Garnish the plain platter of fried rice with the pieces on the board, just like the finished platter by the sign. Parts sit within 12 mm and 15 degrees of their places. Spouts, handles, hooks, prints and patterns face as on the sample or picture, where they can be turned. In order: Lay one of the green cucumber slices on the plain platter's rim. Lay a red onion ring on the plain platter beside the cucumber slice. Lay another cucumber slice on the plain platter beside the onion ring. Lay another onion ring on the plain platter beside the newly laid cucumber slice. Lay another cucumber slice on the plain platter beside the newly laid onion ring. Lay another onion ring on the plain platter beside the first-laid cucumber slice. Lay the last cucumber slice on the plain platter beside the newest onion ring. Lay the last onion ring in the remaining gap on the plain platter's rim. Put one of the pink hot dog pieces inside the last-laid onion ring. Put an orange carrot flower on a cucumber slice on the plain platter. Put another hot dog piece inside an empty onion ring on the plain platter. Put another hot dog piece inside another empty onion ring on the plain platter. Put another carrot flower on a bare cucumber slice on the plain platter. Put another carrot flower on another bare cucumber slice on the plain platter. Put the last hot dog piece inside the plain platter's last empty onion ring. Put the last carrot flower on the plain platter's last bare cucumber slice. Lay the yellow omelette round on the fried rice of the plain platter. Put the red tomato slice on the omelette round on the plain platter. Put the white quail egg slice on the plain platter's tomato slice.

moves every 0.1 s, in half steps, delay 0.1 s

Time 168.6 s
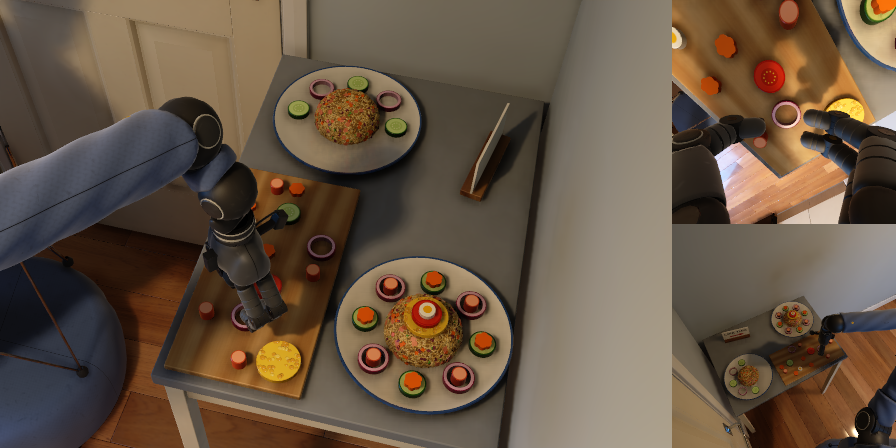C553 R471779423501600499557499418042t500467658i515532660m485532660e384669358

R499512504
hold
R498498502500500500500
hold
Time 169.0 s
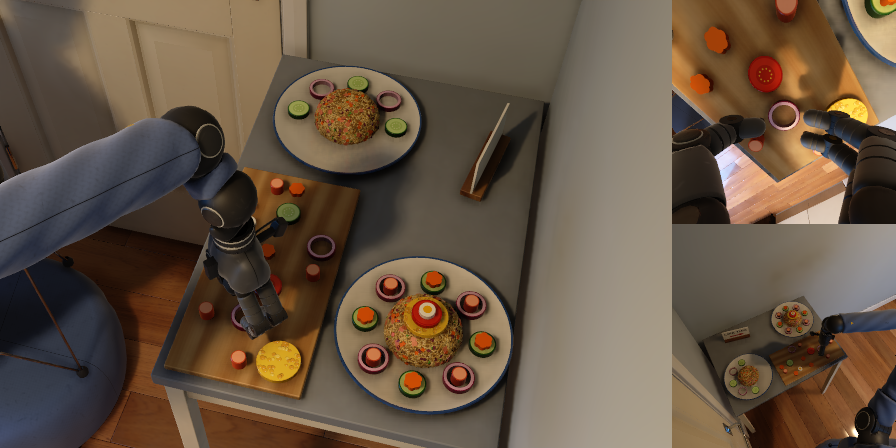C553 R471781422501600499557498418042t500467658i515532660m485532660e385670357

R498502502t500496502i500505503m500504503
R495522503t500496503
R495538505
R497536504
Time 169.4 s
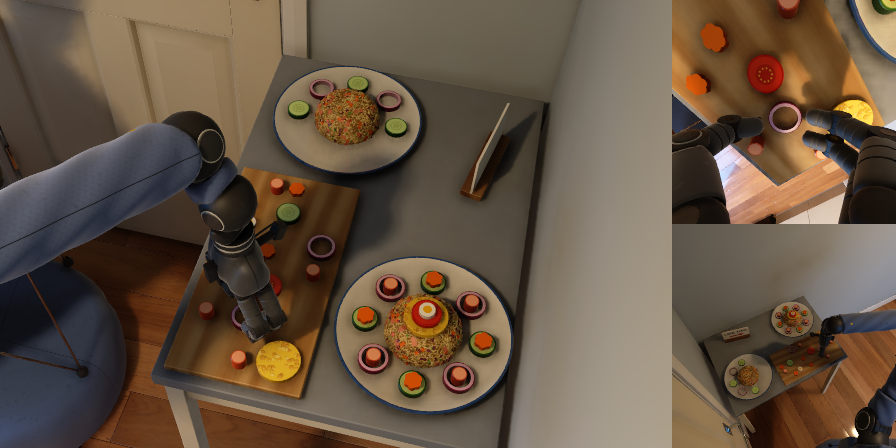C553 R470785423501600499557499418049t500463660i515536663m485535662e386671357

R500524502m500501500
hold
R498500502
R498500502
